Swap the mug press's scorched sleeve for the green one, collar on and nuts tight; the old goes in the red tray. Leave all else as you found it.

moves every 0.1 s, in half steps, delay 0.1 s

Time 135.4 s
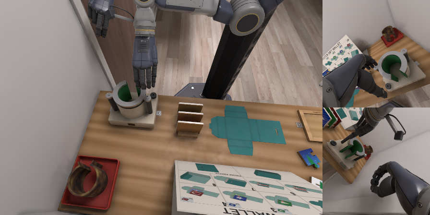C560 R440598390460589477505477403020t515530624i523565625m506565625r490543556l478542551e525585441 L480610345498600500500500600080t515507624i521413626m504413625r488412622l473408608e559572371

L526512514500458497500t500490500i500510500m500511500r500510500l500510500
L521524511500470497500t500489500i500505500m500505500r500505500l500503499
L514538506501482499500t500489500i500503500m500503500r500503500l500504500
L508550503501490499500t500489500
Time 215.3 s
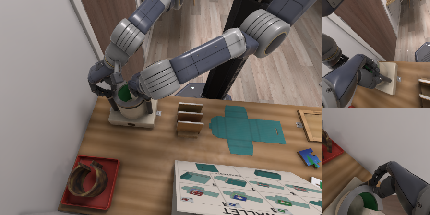C560 R447619334500600500400500498018t510530623i524565625m506562625r490542556l478542551e506573407 L485619331500600501551501414013t523465623i521439625m504435625r487440622l473439609e562569341

Lt487493497
Li500503499
R502498493499500499500
Rt510511497i498493498m500498499r500501499 L495496491t492496498i500502499m500506497
R502496493t503504500i499498500m500499500r500501500 Lt497499500i500501500m500502499
Rt500499500i500501500m500501500r500499500 L496494493t500501500i500499500m500499500r500499500l500499500
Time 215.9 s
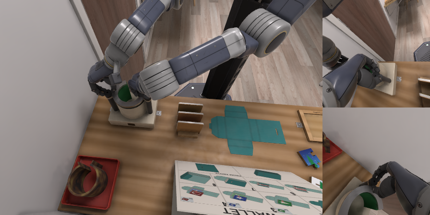C560 R447619334500600500400500500018t511530623i524565625m506561624r490542556l478542551e506572406 L485619331500600501550501413012t523464622i521440624m505435625r487440622l473439609e561568341

R502494493t500498500i501502500m500502500r500499500 Lt499502500i500498500m500498500r500497500l500497500
R503492494t501497500i501504500m500503500 L497492494t498504500i500497500m500497500r500496500l500496500
R504484496t502497500i500505500m500504500 L499482496t497505501i500496500m500496500r500495500l500495500
R503474500t504488500i500512500m500515500r500499502l500499501 L500472497t493516501i499487500m500488500r500485500l499484500
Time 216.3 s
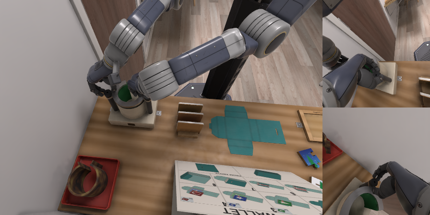C560 R447618333500600500400500500024t510527624i524567625m506564625r490542556l478542551e506572406 L484618330500600501550501413018t525467623i522436625m505432625r487438622l473436609e561568341

R503464503t504483500i500516500m500524499r500499506l500498505 L503464500t493524501i499478500m500484500r500484500l499479500
R503458509497500503500i500512500m500517500r500499505l500499504 L508458500499498501500t494519501i499482500r500486500l500482500
R501452518493498507500t502492500m500507500l500499503 L516456493497492508500i500491500r500490500
R500448530488496514500r500500502l500500502 L525456485495486513500t498503500
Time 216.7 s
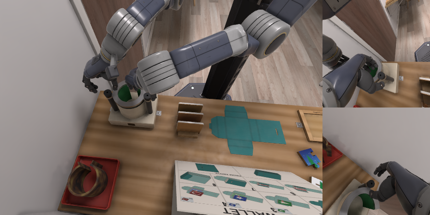C560 R447609334498600498400498500059t514511624i524583625m506586625r490540561l478540555e506573408 L485609329498600499552501414059t517489624i521415625m505416625r487420622l472414609e563569341

R498444542481494521500r500500502 L536454477495480518500r500496500
R498444554475492526500r500500502l501500502 L545454469493474525500
R498446559472490529500r500500502 L552456465493468528500
R498448559473492530500r500500502l501500502 L555456462492466529500
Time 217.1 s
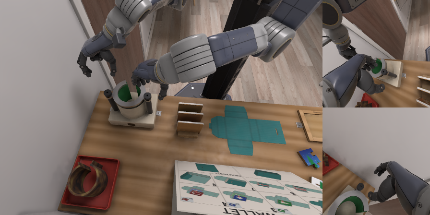C560 R446598342485598485401484497060t515509624i524584625m506584625r490540563l478540557e511579419 L491601323485599494563505422061t515491624i521415625m505415625r487415622l472413609e571575345

R497456552478494526500r500500502 L555458462492468529500
R497466538481494521500r500500502 L549462465493470528500
R498482521488496511500l500499501 L539470469492474524500
L531476477495480518500
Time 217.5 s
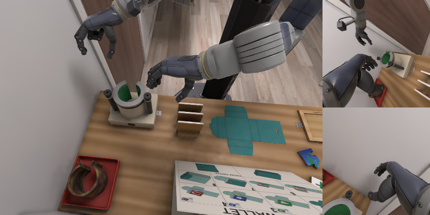C560 R445588352468589466407464496060t515509624i524584625m506584625r490540566l479540559e521584434 L502591315465592483578518440061t515491624i521415625m505415625r487415622l472413609e585582353

L519486488498490510500
R501500501
hold
hold
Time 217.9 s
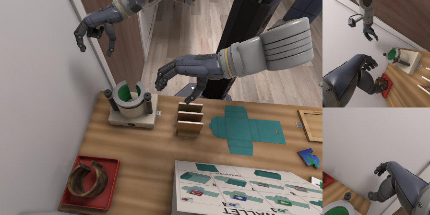C560 R445588353467588465407463496060t515509624i524584625m506584625r490540566l479539560e522585435 L506587311459588477581524447061t515491624i521415625m505415625r487415622l472413609e590583357

hold
R501498501
hold
hold
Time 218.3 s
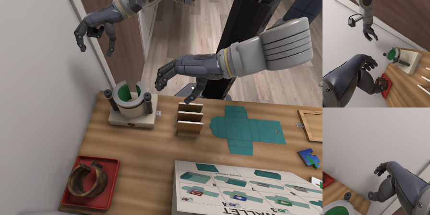C560 R445588353467588465407463496060t515509624i524584625m506584625r490540566l479539560e522585435 L506587311459588477581524447061t515491624i521415625m505415625r487415622l472413609e590583356

R501498501
hold
hold
hold
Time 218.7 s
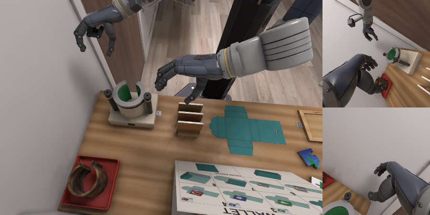C560 R445587353467588465407463496060t515509624i524584625m506584625r490540566l479539560e522585435 L506588311459588477581524447061t515491624i521415625m505415625r487415622l472413609e589583356

done
